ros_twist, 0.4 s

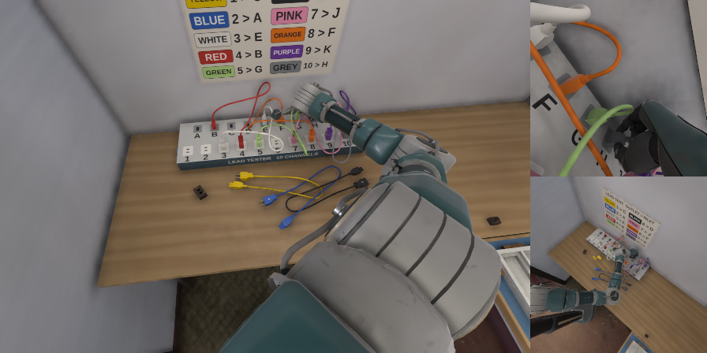R 444 -634 68, -23 -37 -90, 79 -61 4, 0, tips 10 44 120, 14 72 126, 7 45 63, -10 43 56, -22 42 51. Base. Head -45 57. Camera 99 -50 693, 38 -38 -84, -71 -71 0

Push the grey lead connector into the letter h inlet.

twist: {linear: {x: 0.008, y: -0.006, z: 0.023}, angular: {x: -0.04, y: -0.05, z: 0.01}}
gripper: {position: 0.000}
thumb: {thumb_x: -0.004, thumb_y: -0.021, thumb_z: 0.015}
index: {index_x: -0.002, index_y: 0.016, index_z: 0.011}
middle: {middle_x: 0.000, middle_y: 0.000, middle_z: 0.004}
ring: {ring_x: 0.000, ring_y: 0.000, ring_z: 0.000}
little: {little_x: 0.000, little_y: 0.000, little_z: 0.000}
cmd_vel: {linear: {x: 0.000, y: 0.000}, angular: {z: 0.000}}
head: {pan: 0.00, tilt: 0.00}
